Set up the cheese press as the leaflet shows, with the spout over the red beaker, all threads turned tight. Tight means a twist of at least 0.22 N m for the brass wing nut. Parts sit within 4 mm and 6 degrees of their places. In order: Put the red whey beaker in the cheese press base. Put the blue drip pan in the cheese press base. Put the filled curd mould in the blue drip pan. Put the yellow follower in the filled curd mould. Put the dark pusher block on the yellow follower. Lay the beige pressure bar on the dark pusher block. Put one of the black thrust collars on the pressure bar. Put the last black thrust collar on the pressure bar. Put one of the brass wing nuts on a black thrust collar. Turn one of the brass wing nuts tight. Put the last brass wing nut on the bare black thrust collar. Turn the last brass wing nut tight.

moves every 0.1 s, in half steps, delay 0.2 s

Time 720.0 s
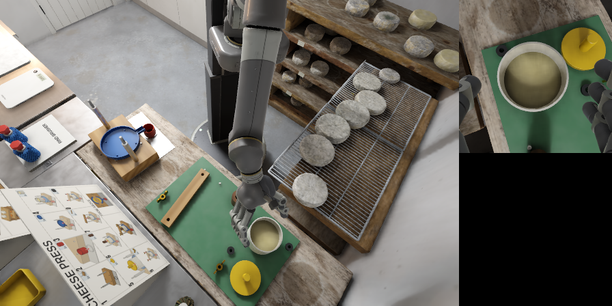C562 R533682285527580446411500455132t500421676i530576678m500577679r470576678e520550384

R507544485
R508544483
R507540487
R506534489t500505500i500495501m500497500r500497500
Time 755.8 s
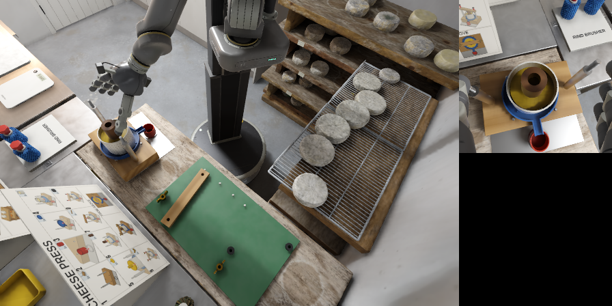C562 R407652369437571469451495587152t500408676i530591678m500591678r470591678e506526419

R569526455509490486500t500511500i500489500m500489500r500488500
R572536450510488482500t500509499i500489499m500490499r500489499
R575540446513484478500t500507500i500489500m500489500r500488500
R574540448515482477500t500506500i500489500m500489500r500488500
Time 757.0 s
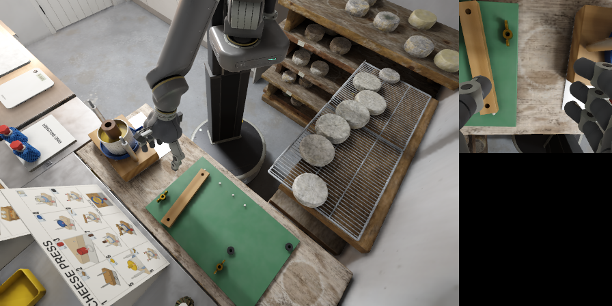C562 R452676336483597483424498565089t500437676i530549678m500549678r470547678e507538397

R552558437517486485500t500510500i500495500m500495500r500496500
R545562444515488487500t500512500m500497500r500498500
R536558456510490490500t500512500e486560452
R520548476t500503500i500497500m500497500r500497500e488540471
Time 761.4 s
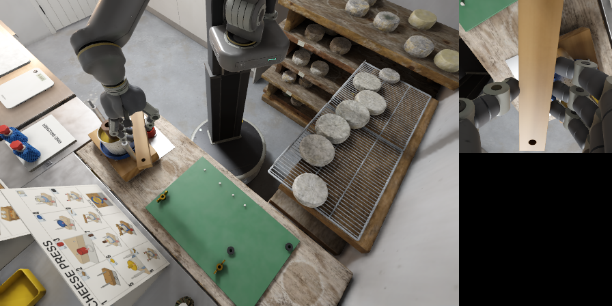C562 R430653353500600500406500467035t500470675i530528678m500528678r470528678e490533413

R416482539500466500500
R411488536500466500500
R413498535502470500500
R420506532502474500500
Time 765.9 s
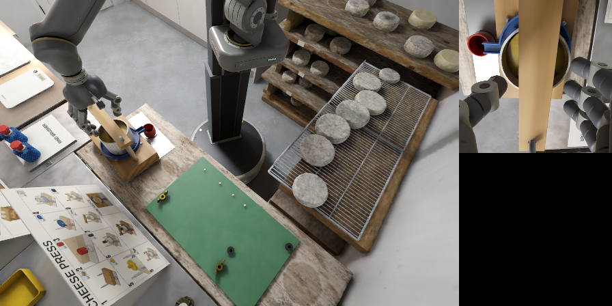C562 R396665368499600498428498430095t500440681i530569681m500559683r470571681e467543415

Rt500482496i500522487m500518496r500529482
Rt500491497i500513489r500514489
Ri500511491
R502498498i500507495
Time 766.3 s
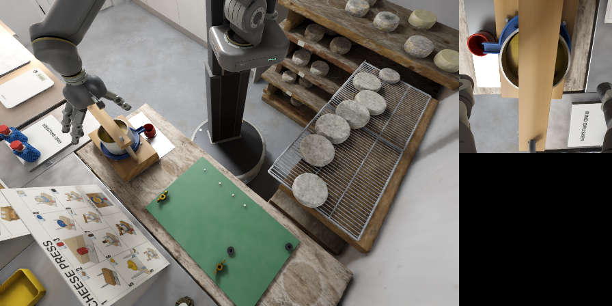C562 R396665368499600498428498430152t500410677i530617663m500590678r470621660e467543415

R512488492i500503498
R524476483t500502499m500497500
R548478465498502500500t500511500m500488500
R570490447497502497500t500511500
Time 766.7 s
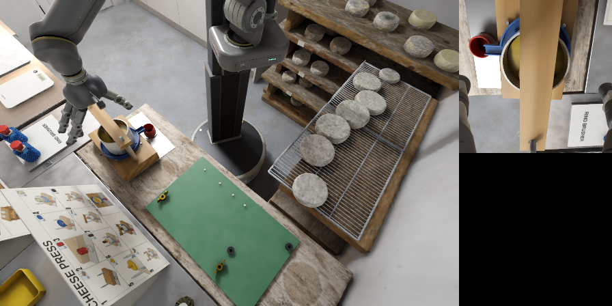C562 R398662366499600498428498430152t500409676i530623658m500589678r470624657e469541415

R582504440497502497500t500510499m500489499
R587512439497504497500t500508499m500489499
R588514441497504495500t500507500m500489500
R588516443495504495500t500506500m500488500
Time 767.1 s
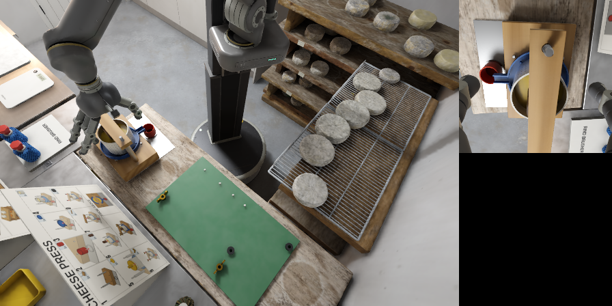C562 R415662354500600495427497432128t500422676i530622660m500573678r470624657e477538412

R587518445495504497500t500507500m500487500
R589518445495504497500t500507499m500488500
R591518446495504497500t500508499m500488500
R591518448495506495500t500508500m500488499e521500486
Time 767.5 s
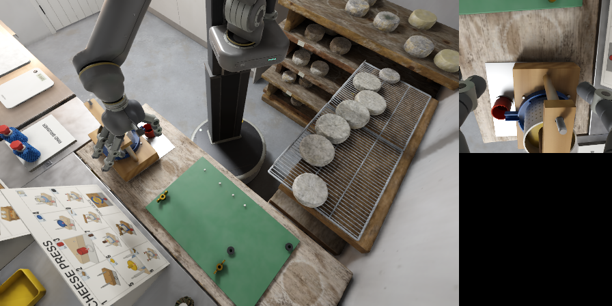C562 R435666341503600491424497435105t500430676i530622660m500558678r470624657e483537408

R591520448493506494500t500509500m500488494
R590520450493504496500t500510500m500488488
R592520450495504497500t500510500m500487484
R592522450495506495500t500510500m500489489
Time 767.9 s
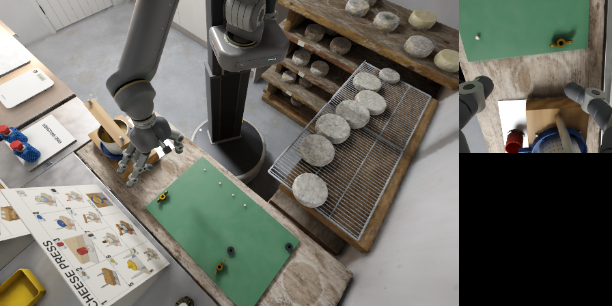C562 R455670330505599487422496438079t500439676i530622660m500542672r470624657e489538404

R592522450493506494500t500510499m500490494
R590522450493504496500t500512492m500497498
R592522452493504496500t500512487m500497499
R592522452493506496500t500512484m500498500
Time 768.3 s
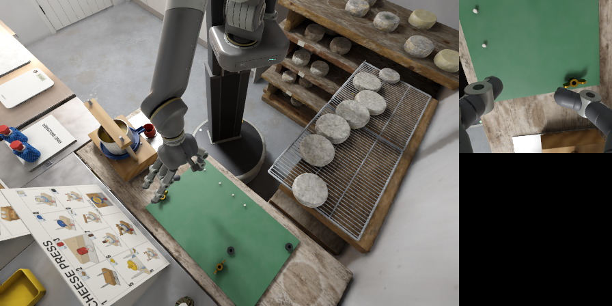C562 R473674320508598483419496441057t500450675i530622660m500530661r470624657e494539400

R592522452493506496500t500511488
R592522452493504496500t500509494
R592524452493504496500t500501502m500497499
R592524452493506496500i500500499m500492497r500496504
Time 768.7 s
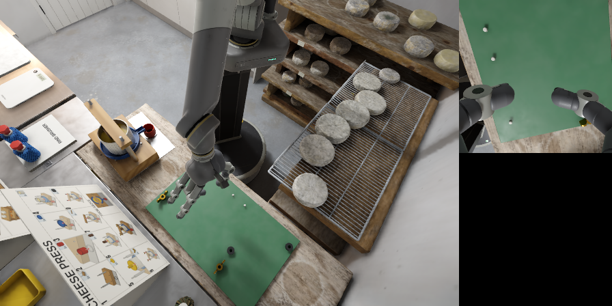C562 R496680308510597478417496445037t500467657i530622660m500528660r470624657e503543392

R592526452493506496500t500499500i500503497m500501500r500501500
R592524452492504498500t500501498m500503501
R590524452492504498500
R592526452495506497500t500504499
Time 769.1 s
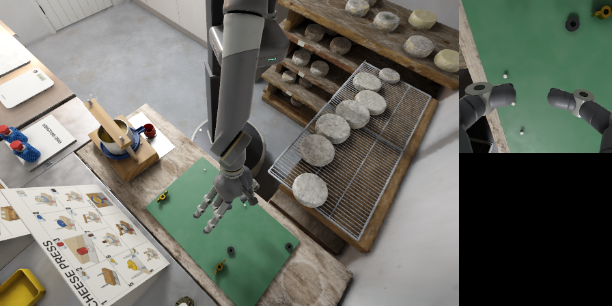C562 R514685298511596473415495448035t500466659i530620661m500525659r470624658e511547386

R590526452495504497500i500505496
R590526452492504498500
R592526452492504498500t500501500i500503497
R592528452494504499500
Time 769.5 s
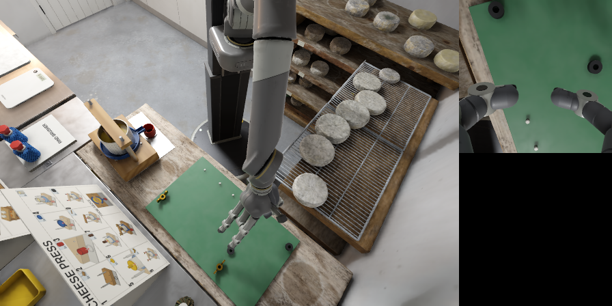C562 R534691287511595469413495451034t500470658i530623658m500527660r470624658e523555380

R583534454495504497500
R574538459495504497500
R552536468
R533532480
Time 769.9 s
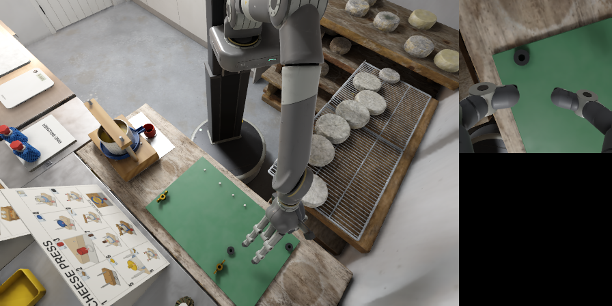C562 R553698277512593466411495455034t500470658i530625657m500527660r470624658e536566374

R512518490
hold
R498498500498500500500
hold
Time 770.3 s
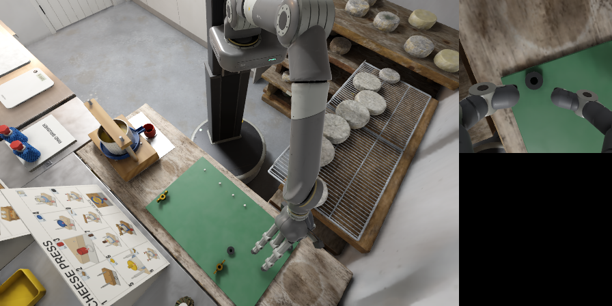C562 R560703273512593465411494455034t500470658i530625657m500527660r470624658e542574371

R500502500
R501518496
R502536492
R502542490
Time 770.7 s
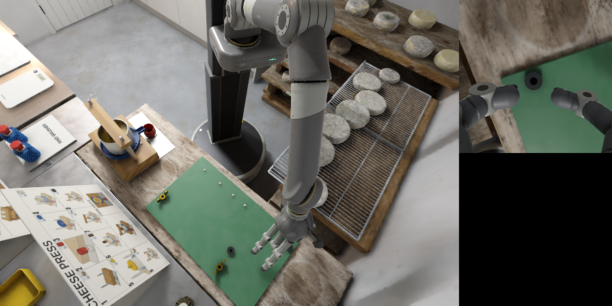C562 R560704273512593464411494455034t500470658i530625657m500527660r470624658e542574371

R502538492t500503500m500497500
R501524496t500512500m500488500
hold
R500502500t500507500m500498500
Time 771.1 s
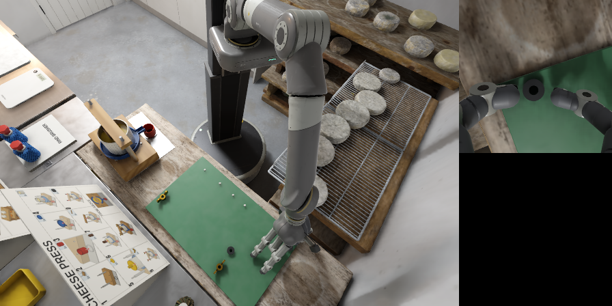C562 R560712271512593465411494455031t500471658i530625657m500526660r470624658e542581368

Rt500499499i500498502m500499499r500499500
Rt500499497i500493506m500496497r500497503
Rt500499498i500493506r500496504
Rt500502499i500492506m500495499r500496503
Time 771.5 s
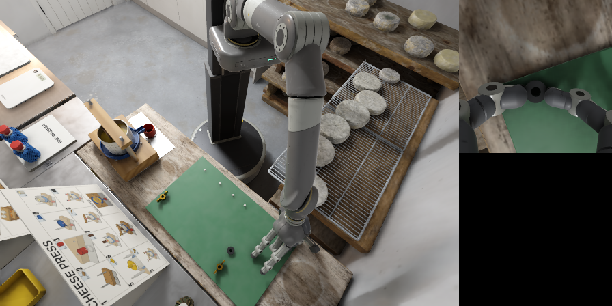C562 R560713271512593464411494455018t500478658i530623659m500519659r470621660e542582368

Ri500493505m500497500
Rt500503499i500493505m500496499r500496503
Rt500504499i500492505m500495498r500496503
Ri500492505m500493497r500495504
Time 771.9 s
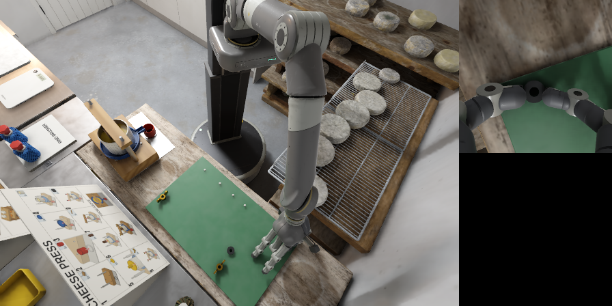C562 R560712271511593464411493455017t500478657i530613666m500518660r470618663e542582368

Rt500505498i500492505r500494505
Rt500506498i500492505m500492497r500493505
R504502501i500492504r500492505
R501484504i500494503m500491496r500491506
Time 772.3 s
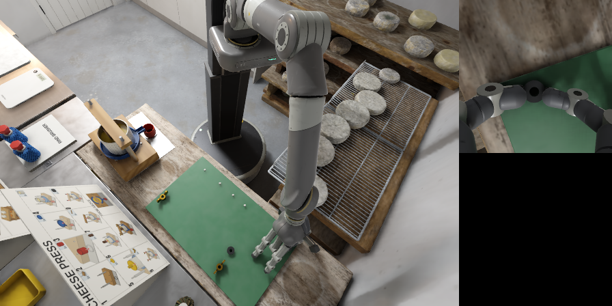C562 R560712271511593464411493455016t500478658i530605671m500518660r470617664e543582368

R494464507i500495502
R468450518i500496502r500492505
R438446532500502498500t500504498m500493497r500492505
R418450540500504498500t500503498i500499500m500494497r500492504
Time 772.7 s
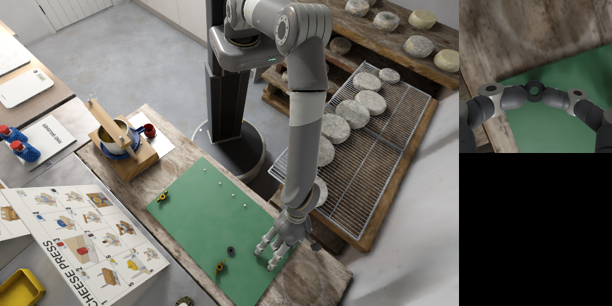C562 R559707272511593464411493455016t500478658i530597675m500518660r470609669e542578369

R413456545500504500500t500502499i500503499m500495498
R408460546t500503498i500504498m500494497
R408460548502502500500t500504498i500502499r500497501
R406462548502504498500i500499501m500493496r500496502
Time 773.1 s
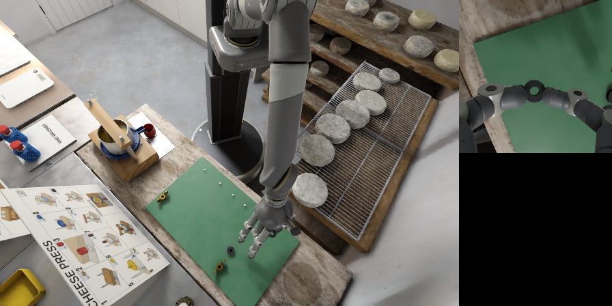C562 R538696282511592463410493457016t500478658i530598675m500518660r470600674e527560376

R408462546502506500500t500505498i500497501m500492496
R410462546502504500500m500491495r500497501e434456539
R408464548502504500500i500498501r500498501e432460543
R404464547500504500500e439462544
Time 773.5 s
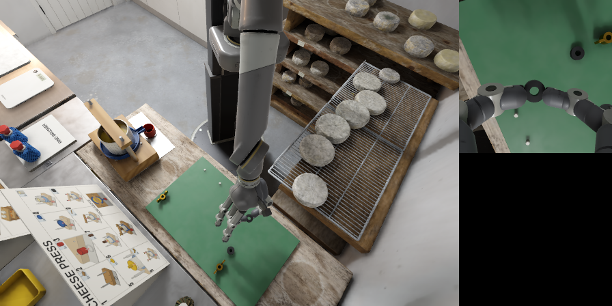C562 R521688291510592463408493460016t500478658i530596676m500518660r470597675e517552382

R408464548500504498500
R410464548502504498500
R408466548502506500500i500499500m500492496
R407466546t500506497m500491496
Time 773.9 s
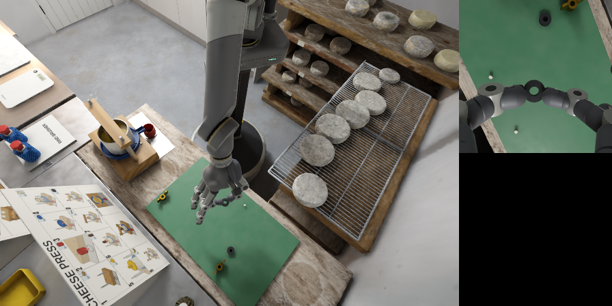C562 R500680302509592462407494463016t500478658i530595676m500518660r470595676e502543392

R408466548502504500500t500504498m500494497r500499500
R408464548500506500500t500503498
R408466548i500504499m500496498r500503499
R408466548502504500500i500507497r500507497
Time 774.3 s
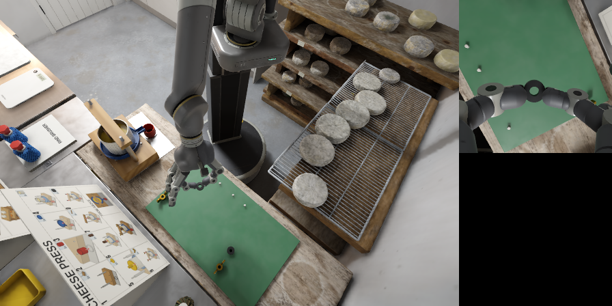C562 R477671314507592462406493467016t500478658i530594676m500518660r470594676e491536406

R408468548502504498500i500507497r500508497
R408468548500504498500i500505497r500506497
R406466549500504500500
R406468549500504500500t500502499i500503498r500502498
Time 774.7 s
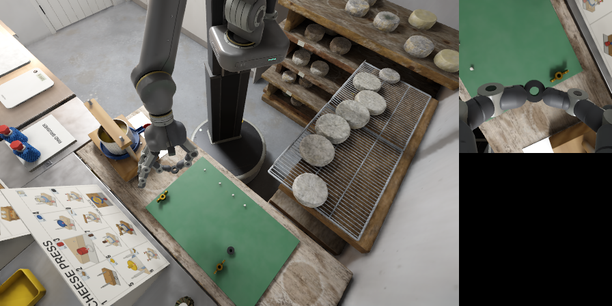C562 R459665323506592462405494469016t500478658i530601674m500518660r470602673e486533413

R408470548502504500500
R408470550502504500500
R408472550500504500500
R412478551500504500500
